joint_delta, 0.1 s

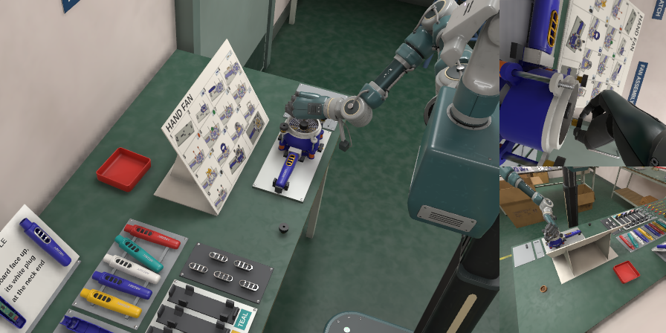R joints 72 81 -125 119 -36 -59 60, 465 -401 861, 54 -70 -48, 82 57 9, 9, tips 15 30 124, 15 64 125, 7 45 63, -10 42 56, -22 41 51. Torso joints 714. Base. Camera 181 906 1963, 21 -66 -72, -94 -35 5

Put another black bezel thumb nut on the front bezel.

R494493499493495497508491t501511497i501490497m500500500r500500500l500500500 B500500500
